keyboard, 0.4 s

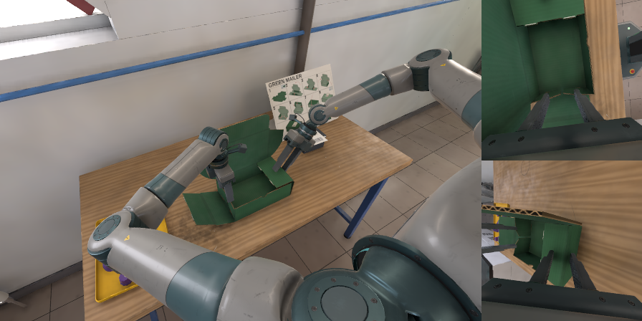R 140 679 644, -51 82 -27, 72 58 38, 42. L -76 677 529, 6 100 5, 46 2 -89, 63. Base. Camera 762, -2 70 72, 100 3 0

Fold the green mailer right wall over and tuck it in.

R> a2 f7 s1 i6 l11 x10 L> d1 z4
